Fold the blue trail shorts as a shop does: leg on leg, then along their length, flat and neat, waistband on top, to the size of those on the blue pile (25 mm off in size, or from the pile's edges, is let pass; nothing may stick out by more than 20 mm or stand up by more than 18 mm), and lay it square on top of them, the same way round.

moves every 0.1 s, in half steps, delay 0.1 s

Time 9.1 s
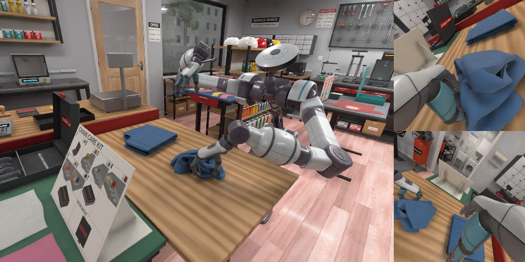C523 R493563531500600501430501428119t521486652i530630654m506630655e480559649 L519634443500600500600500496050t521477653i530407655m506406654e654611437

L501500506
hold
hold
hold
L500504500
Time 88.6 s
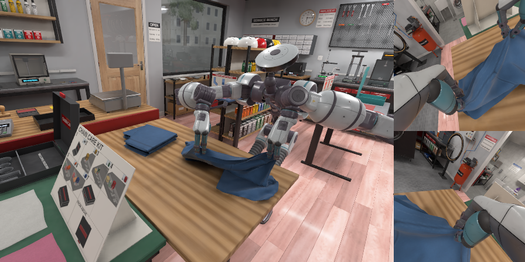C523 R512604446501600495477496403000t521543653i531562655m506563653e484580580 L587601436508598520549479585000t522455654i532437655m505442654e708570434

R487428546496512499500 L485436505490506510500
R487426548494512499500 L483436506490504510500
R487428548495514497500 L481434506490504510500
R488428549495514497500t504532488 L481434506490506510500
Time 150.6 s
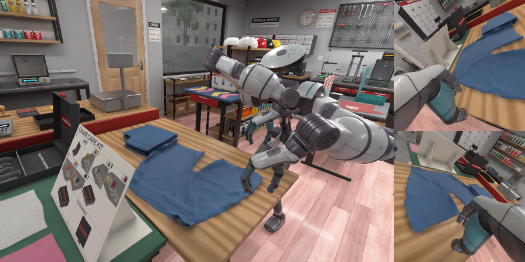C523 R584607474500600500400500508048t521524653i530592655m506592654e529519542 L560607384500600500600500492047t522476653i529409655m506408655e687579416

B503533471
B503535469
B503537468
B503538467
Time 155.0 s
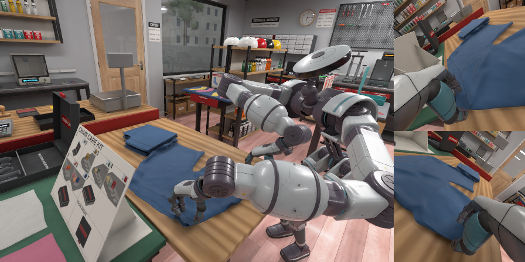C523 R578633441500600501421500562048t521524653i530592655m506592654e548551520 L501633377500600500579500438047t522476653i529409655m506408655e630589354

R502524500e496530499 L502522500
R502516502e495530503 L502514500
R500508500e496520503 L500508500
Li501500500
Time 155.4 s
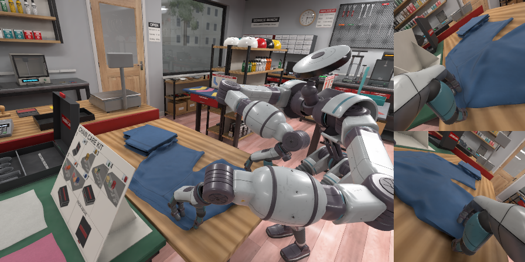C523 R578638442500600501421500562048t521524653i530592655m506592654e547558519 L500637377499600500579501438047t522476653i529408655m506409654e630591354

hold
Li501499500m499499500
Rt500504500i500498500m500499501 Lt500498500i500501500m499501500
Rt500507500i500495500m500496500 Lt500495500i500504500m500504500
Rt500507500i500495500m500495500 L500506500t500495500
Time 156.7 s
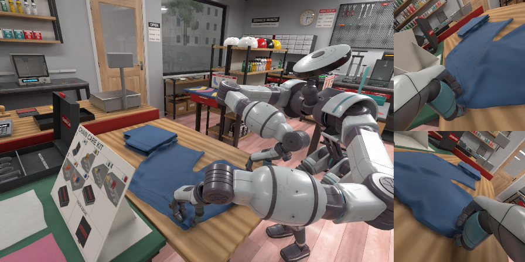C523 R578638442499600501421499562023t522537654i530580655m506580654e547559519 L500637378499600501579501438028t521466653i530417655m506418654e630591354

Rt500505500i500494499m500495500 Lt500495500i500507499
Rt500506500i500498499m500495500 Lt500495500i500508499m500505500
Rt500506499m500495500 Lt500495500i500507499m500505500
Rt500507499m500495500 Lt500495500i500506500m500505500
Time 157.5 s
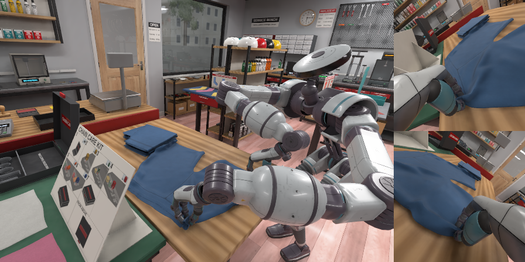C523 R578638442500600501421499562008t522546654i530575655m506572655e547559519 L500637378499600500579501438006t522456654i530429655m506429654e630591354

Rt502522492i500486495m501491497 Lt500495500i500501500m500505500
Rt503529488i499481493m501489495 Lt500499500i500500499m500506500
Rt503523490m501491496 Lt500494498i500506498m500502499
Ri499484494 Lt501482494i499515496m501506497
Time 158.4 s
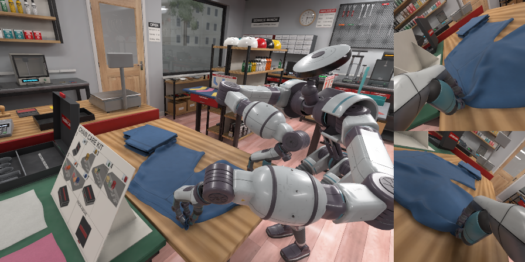C523 R578639442500600500421500562000t522553651i529572654m506570654e547559519 L500637377499600500579501438000t522455654i531434655m506434654e630591354

hold
R500498500 L502502500
R502492500 L506496499
R506482501 L510486498
R511474502 L512476500
R515472501 L516474499
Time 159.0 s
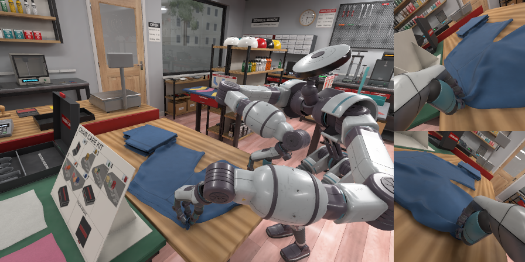C523 R579637442500600500421500562000t522553651i529572654m506570654e547558520 L501636377500600500579500438000t522455654i532434655m506434654e631590354

R516478499 L522480498
R522486496 L524488495
R525490495500498500500 L527492492
R529492494 L529494492
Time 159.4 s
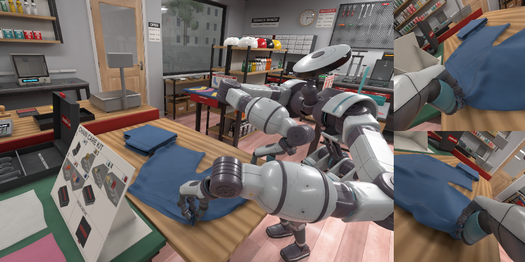C523 R582632441500600500421500562000t522553651i529572654m506570654e547555518 L506632377500600500579500438000t522455654i532434655m506434654e635589352

R531492494500498500500 L533492489
R535494491e513490475 L534494489
R538496488500498500500e513492473 L536496488
R538496488e515494472 L538498486e536494486
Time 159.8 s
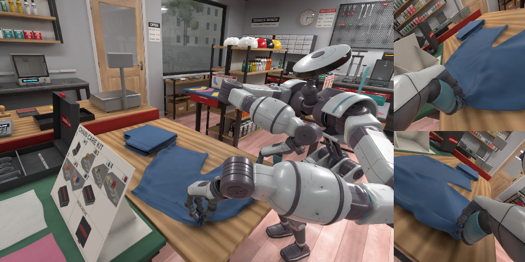C523 R589630440500600500420500560000t522553651i529572654m506570654e550554514 L512630375500600500579500438000t522455654i532434655m506434654e642588349

R534498489502498498500e513496475 L536502486e536492488
R527496490 L525494491
R520502496 L518504496
L506500499
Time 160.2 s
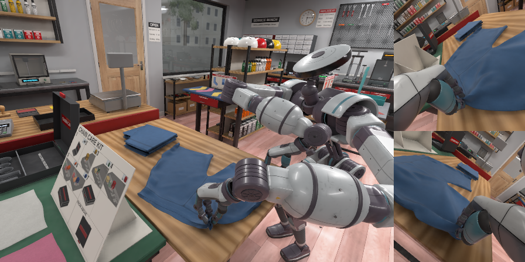C523 R596630438500600501420500559000t522553651i529572654m506570654e553553508 L520630372500600500579500438000t522455654i532434655m506435654e649586347

hold
hold
hold
R500494500 L500498500
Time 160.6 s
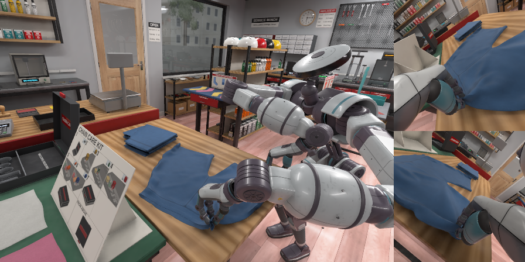C523 R597630437501600501420500559000t522553651i529572654m506570654e553553508 L520630372500600500579500438000t522455654i532434655m506435654e650586347

R498488502 L500496500
R495482505498498500500 L500494500
R495478505e500474510 L498490502e498500500
R493470506e502462510 L498488502500498500500e498492498
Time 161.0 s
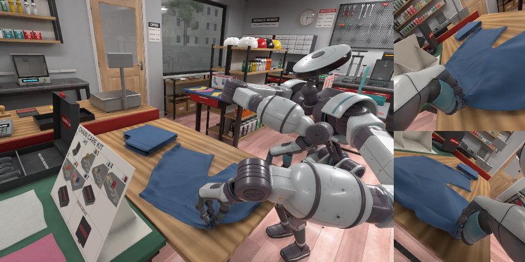C523 R597628438500600500419500559000t522553651i529572654m506570654e552552509 L520629372500600500579500438000t522455654i532434655m506435654e650586347

R489462508502498502500e508446517 L498486502e500494500
R486456511e506432521 L496484503500498500500e496496501
R482452514500498500500e504438528 L495480505500498500500
R479448517e503440534 L493480507
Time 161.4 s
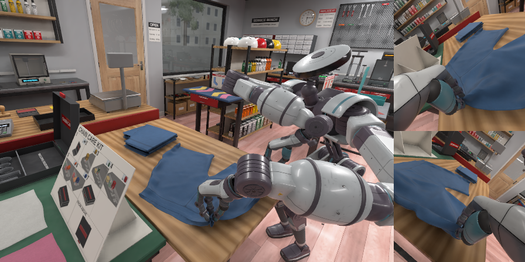C523 R594620439500600500418500558000t522553651i529572654m506570654e554541512 L520626373500600500579500439000t522455654i532434655m506435654e649585346

R475444519500498500500e510424539 L491478508500498500500
R471440520500496500500e507430545 L490478510500496500500
R470436523e498452551 L488474511500496500500
R464438526500496500500e499454555 L486472511500496500500
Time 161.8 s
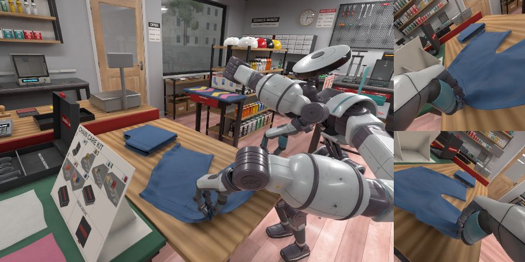C523 R589608443500600500417500556000t522553651i529572654m506570654e555527520 L518622374500600500580500441000t522455654i532434655m506435654e647584347

R457444529502496500500e510432561 L484476511
R455448530502496500500e510438561 L482476514500496500500
R455452532500496500500e500466561 L480476514500496500500
R452458532500496500500e493482565 L479478517500494500500
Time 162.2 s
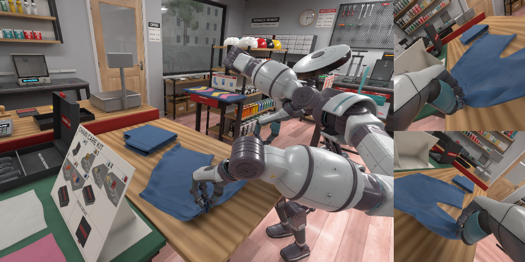C523 R580596449500600501416500554000t522553651i529572654m506570654e556515533 L515616377500600500582500443000t522455654i532434655m506435654e644582348

R446462536500494500500 L475480517498494500500
R443462538500492500500 L471478518498494500500
R437462541500492502500 L470476521500492500500
R433466542500494502500 L468480523500492500500
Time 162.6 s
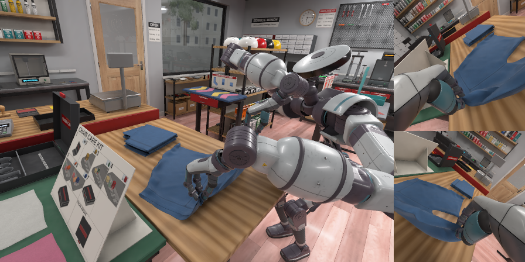C523 R569587457501600500413500550000t522553651i529572654m506570654e554512548 L509611381500600500584500446000t522454654i532434655m506435654e638581350

R431470543500494500500 L466482523500494500500
R429474543500494500500e497498576 L462482522500494500500
R427478543498494502500 L460484525500492500500
R429482543498494502500 L462488524498492500500
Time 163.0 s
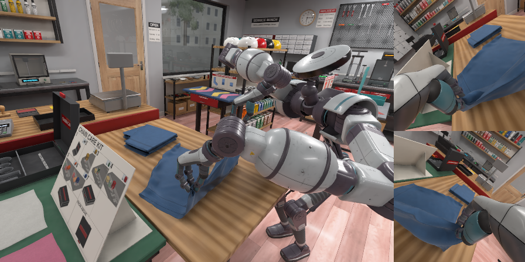C523 R554580466501600501411500546000t522553651i529572654m506570654e552512564 L502607385500600500587500451000t522454654i532434655m506435654e631580353

R432488545500492500500 L464492524498494502500
R433496542500492500500 L464496522500494502500
R433502540500494502500 L464502522500492500500
R431510541500494502500 L462506524500492500500e465496519
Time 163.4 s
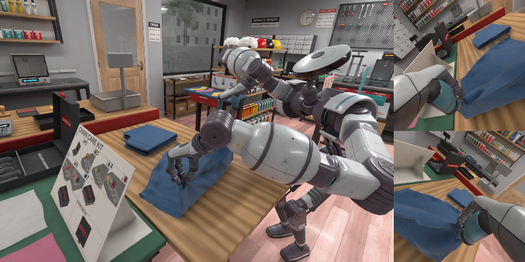C523 R539578475501600500409501541000t522553651i529572654m506570654e552515578 L494605390500600500590500456000t522454654i532434655m506435654e623579357

R429518541 L462508522498494500500e469494519
R429526541498494500500 L462512524498494502500e469498519
R431530541498494500500 L462514524500492502500e469500519
R433532540500494502500 L462516524500492500500
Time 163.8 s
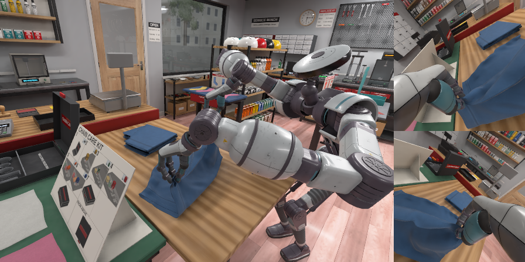C523 R524581484501600500407500537000t522553651i529572654m506570654e551521589 L486607395500600500592500460000t522454654i532434655m506434654e616579361

R434536538500494502500e492546540 L464516522500494500500
R438538535498494502500e494544540 L465518519500494502500
R442542534498494500500e497536537 L467520519500494502500
R447544531500494500500 L471524518498494500500
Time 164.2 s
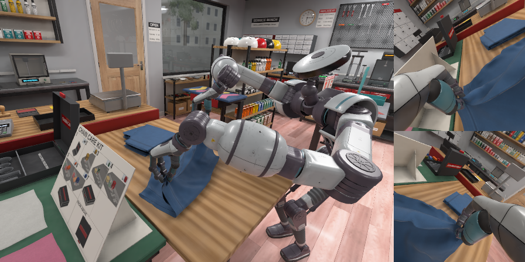C523 R509589493500600501405500533000t522553651i529572654m506569654e550529598 L478611400500600500594500465000t522454654i532434655m506434654e609579365

R451550528500496502500 L473526516498494500500
R454560526498496502500 L472536514500494500500
R454566526498494500500 L472538512500494502500
R460566523 L476538513
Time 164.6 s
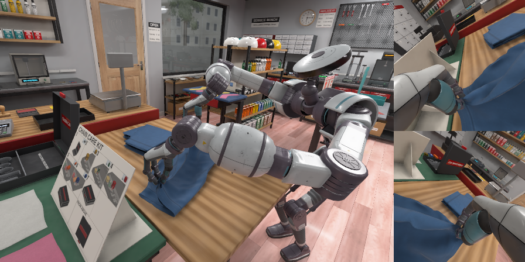C523 R498600499500600501404500529000t522553651i529572654m506569654e549537604 L471617404500600500595500470000t522454654i532434655m506434654e604581370

R467566519500496502500 L480536512500496500500
R475562515500496502500e499526515 L486532509500494500500
R478556513498496500500 L489528506
R484550509498496500500 L491524504
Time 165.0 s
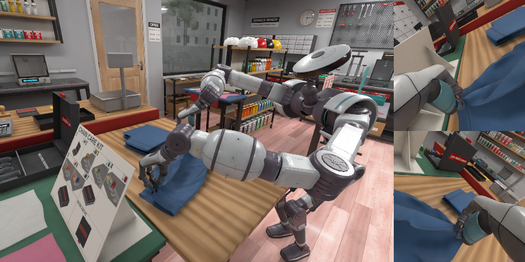C523 R491614503500600501403500526000t522553651i529572654m506569654e548544607 L467625406500600500596500473000t522454654i532434655m506434654e601585373

R487544505 L491518504500498502500
R491540504500496502500 L495518503e498498502
R493536504 L496516503500498500500e498496502
R495530505500498500500 L498510502e496500503
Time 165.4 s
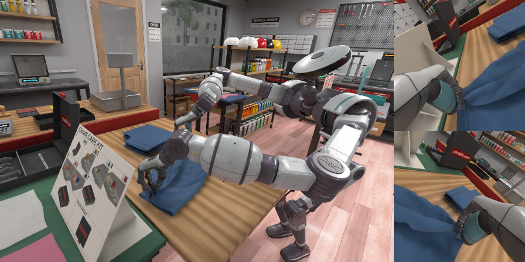C523 R487624505500600500403500523000t522553651i529572654m506569654e547549608 L465630407500600500597500474000t521454654i532434655m506434654e600587374

R495524503 L498512502e498506502
R496516501 L498506500e498506502
R498512500 L498504500
R500506500498498500500 L500502500
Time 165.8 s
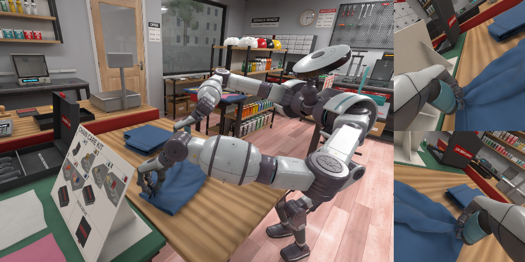C523 R486630506500600501402500522000t522553651i529572654m506569654e547552609 L464632407500600500597500475000t521454654i532434655m506434654e599587375

hold
R500498502500500500500
hold
hold
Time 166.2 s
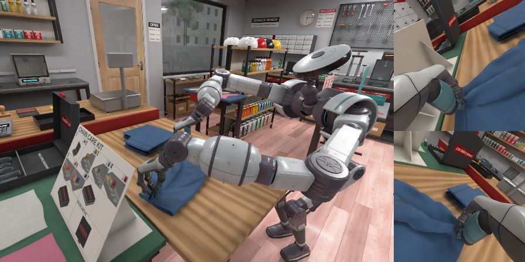C523 R486630506500600500402500521000t522553651i529572654m506569654e547552609 L464632408500600500597500475000t521454654i532434655m506434654e599587375

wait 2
R498502500
R494502501 L500502500
R490504502
R488504502 L500504502
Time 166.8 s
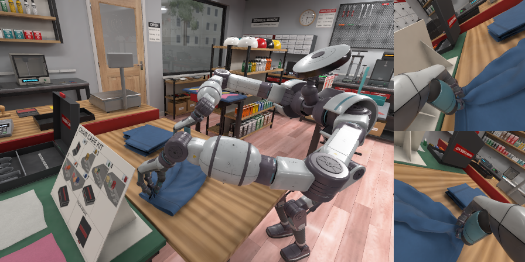C523 R486631506500600500402500521000t522553651i529572654m506569654e547552609 L464632407500600500597500475000t521454654i532434655m506434654e599588375

R487504505
R487504505 L500504502
R489504504
R489506504
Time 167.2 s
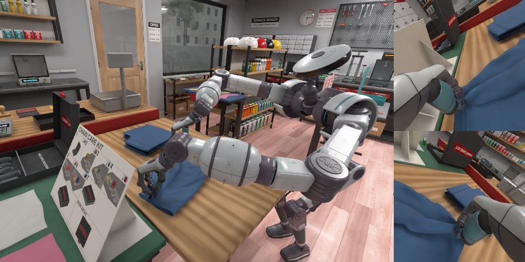C523 R483631507500600500402500521000t522553651i529572654m506569654e547553609 L464633408500600500597500475000t521454654i532434655m506434654e599588375

R491504504 L500502500
R492502502
hold
hold
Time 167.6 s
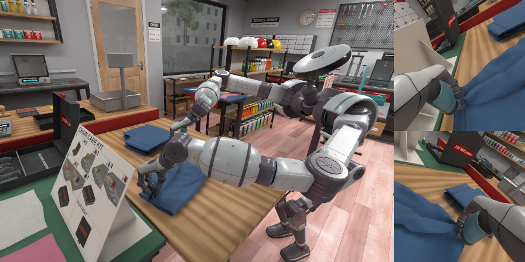C523 R481632507500600500402500521000t522553651i529572654m506569654e547554609 L464633408500600500597500475000t521454654i532434655m506434654e599588375

hold
Rm500492496 Li497520491
Rt501510495i500492496m500499498 Lt502480492i498510495m500501498
Rt500488501i500508500m500512500 Lt501502498i499489500m499487500
Rt499473502i500518501m500514500 Lt501518500i501482500m500481500
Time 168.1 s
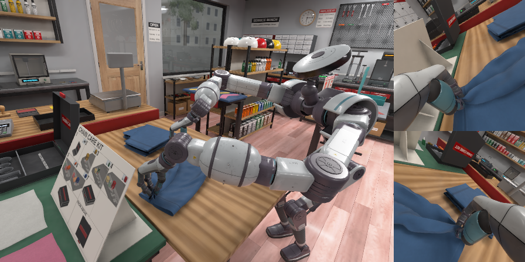C523 R481632507500600500402500521000t522553651i530572654m506570654e547554609 L464633408500600500597500475000t520454653i529433655m506434654e599588375

Rt499469503i500520502m500521501 Lt501522501i500482500m500484500
Rt499480502i500513501m500513501 Lt500518501i500485500m500487501
Rt500493500i500504500 Lt500507500i500493500
Lt500501500m500497500
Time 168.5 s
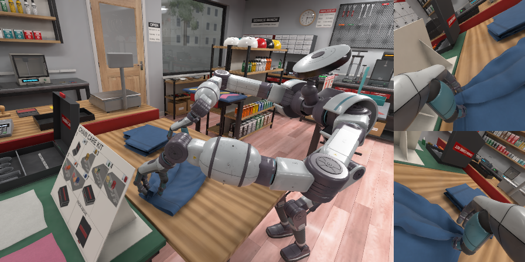C523 R481632507500600500402500521046t521525653i530592655m506591654e547554609 L464633408500600500597500475038t522473653i530413655m506414654e599588375

hold
hold
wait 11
R500494500 L500494500
R500486500 L500486500
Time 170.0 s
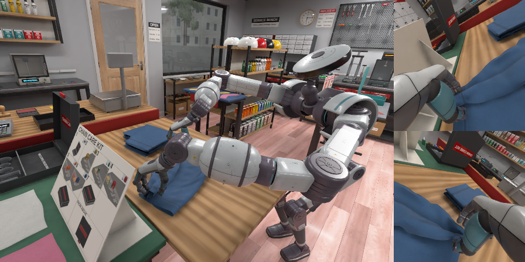C523 R481632507500600500402500521047t521524653i530592655m506592654e547554609 L464633408500600500597500475042t522474653i530411655m506411654e599588375

R500472500 L500472500
R500460500 L500460500
R500452500 L502450502
R500452498 L502448502
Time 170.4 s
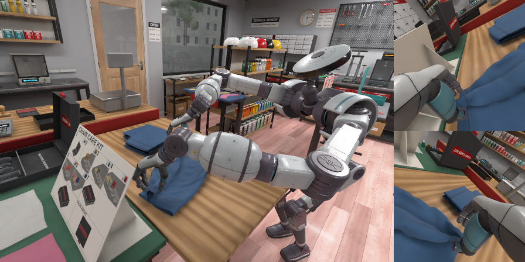C523 R481625507500600500402500521047t521524653i530592655m506592654e547552609 L464626408500600500597500475042t522474653i530411655m506411654e599586375

R501464494501500504500 L502452498500496500500e499470496
R502474489502500510500 L504460497500492500500e503472493
R507482484502500512500 L513466491500492500500
R512484477503500514500 L520468488500492500500
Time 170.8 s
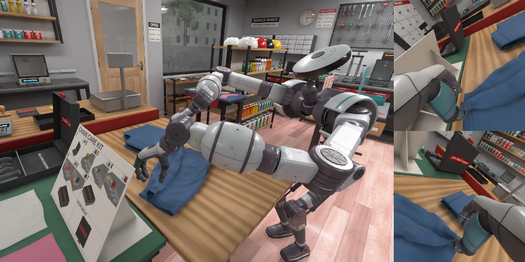C523 R481618506495600501402495521047t521524653i530592655m506592654e548548609 L465617408500600500598500478042t522474653i530411655m506411654e599581374

R516488470505500513500e495480475 L529468482500490500500
R519488463505500513500 L536470478500490498500
R524488456503500514500 L543472473500490498500
R526488450503500514500 L547470472500492500500e544482466
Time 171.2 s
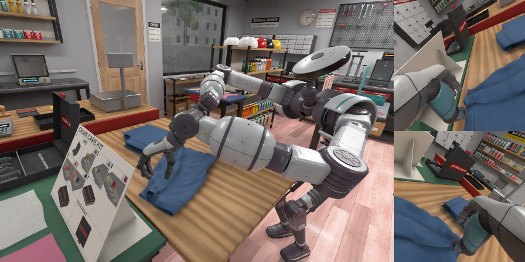C523 R484615499485599503403485521047t521524653i530592655m506592654e547545604 L472610403500600500599500485042t522474653i530411655m506411654e604579369

R529492443503500514500 L557478468500492500500
R534492436502500512500 L562480463500490500500
R539498431504500511500 L569488457502490498500
R538496427505500513500 L573486457502492498500
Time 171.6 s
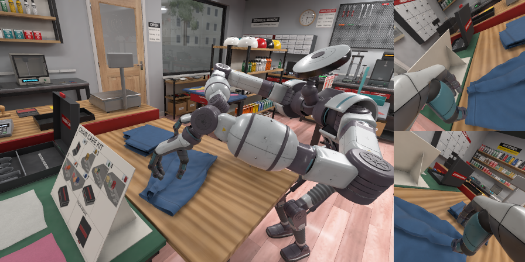C523 R491613487476597505405475521047t521524653i530592655m506592654e544542593 L485605396499600500600501493042t522474653i530411655m506411654e615576361

R540498424503500514500 L575486456500492500500
R538498427502500512500 L575488456500492500500e574490462
R534500438502500510500 L566494462502494498500
R528500449502500508500 L553498469502494498500
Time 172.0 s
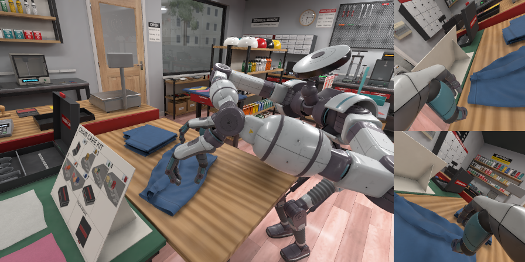C523 R498612471467594507408466520047t521524653i530592655m506592654e541541576 L501603387499600500600501499042t522474653i530411655m506411654e631575352

R519502463 L536500478
R511502475502500502500 L523500485500498498500
L511500494
R502500498500500502500
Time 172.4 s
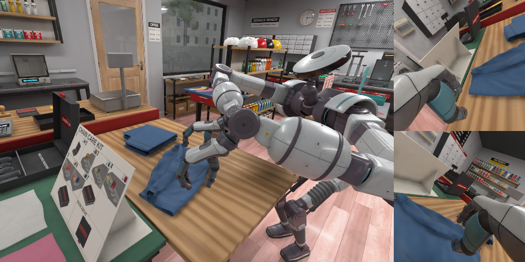C523 R502613464464593508409463520047t521524653i530592655m506592654e541541566 L508602382500600500600500501042t522474653i530411655m506411654e640575349

hold
hold
R494502493
R486504482
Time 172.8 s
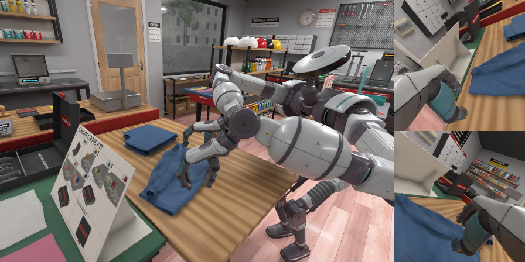C523 R502613464463593508410462520047t521524653i530592655m506592654e541541565 L508602383500600500600500501042t522474653i530411655m506411654e640575349

R478510472500498502500
R472518463
R468524462501498504500
R468528466501496504500
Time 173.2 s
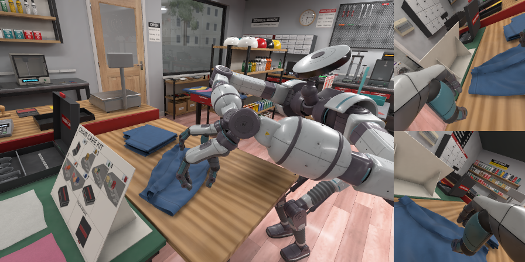C523 R497615457462592508410461519047t521524653i530592655m506592654e540543560 L508602383500600500600500501042t522474653i530411655m506411654e640575349

R470530473499496506500
R474532481
R478536490499498504500 L500500500
R481540498
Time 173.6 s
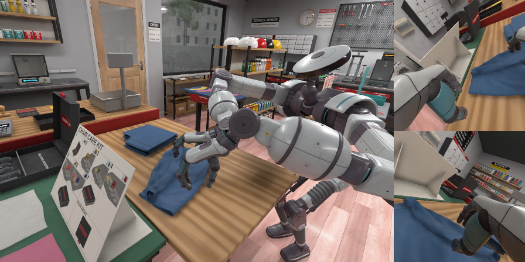C523 R491622452459591508411459517047t521524653i530592655m506592654e540548553 L508602383500600500600500501042t522474653i530411655m506411654e640575349

R484542501
R486540503
R490534502
R492522502
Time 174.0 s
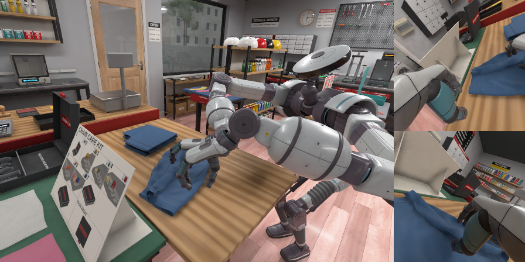C523 R487631452459591508411458517047t521524653i530592655m506592654e539553552 L508602383500600500600500501042t522474653i530411655m506411654e640575349

R492510502
R490504502
R482500504
R475500505
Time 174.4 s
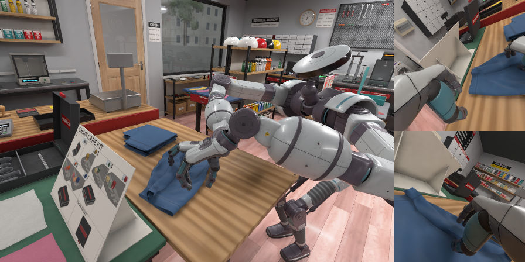C523 R485633452458591508411458517047t521524653i530592655m506592654e539555552 L508602382500600500600500501042t522474653i530411655m506411654e640575349

R467502507
R459502508
R453500510
R453498510
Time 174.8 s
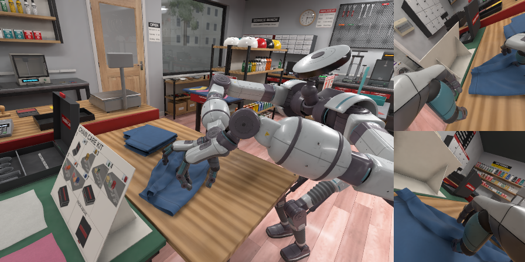C523 R477633454459591508411458517047t521524653i530592655m506592654e539555553 L508602382500600500600500501042t522474653i530411655m506411654e640575349

R453496510
R451492510
R453488508
R453486508
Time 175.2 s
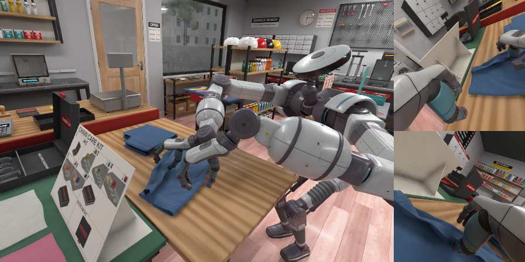C523 R467632456459591508411458517047t521524653i530592655m506592654e538556554 L508602382500600500600500501042t522474653i530411655m506411654e640575349

R451488510
R447492511
R447496511
R451496508
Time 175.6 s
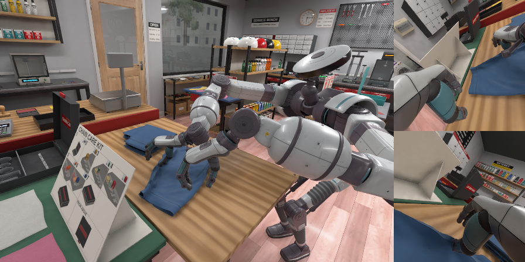C523 R456630458459591508411458517047t521524653i530592655m506592654e538556554 L508602382500600500600500501042t522474653i530411655m506411654e640575349

R458492506
R469484506
R476472505
R482462504
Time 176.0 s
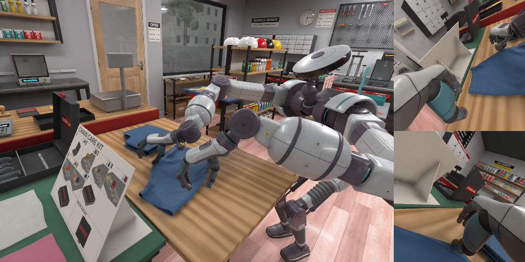C523 R448628459459591508411458516048t521524653i530592655m506592654e538557554 L508603382500600500600500501042t522474653i530411655m506411654e640575349

R488460502
R494466501
R496474501
R498482500t500501501
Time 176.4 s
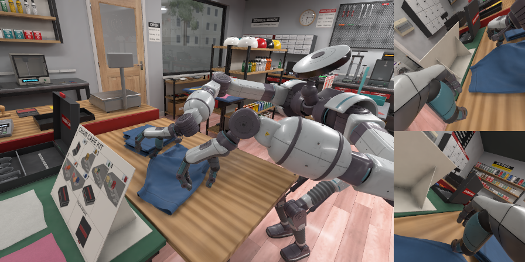C523 R446620460459591507411458517048t521523653i530592655m506592654e539553554 L508602382500600500600500501042t522474653i530411655m506411654e640575349

hold
Rt500502500
hold
hold
Rt500502500
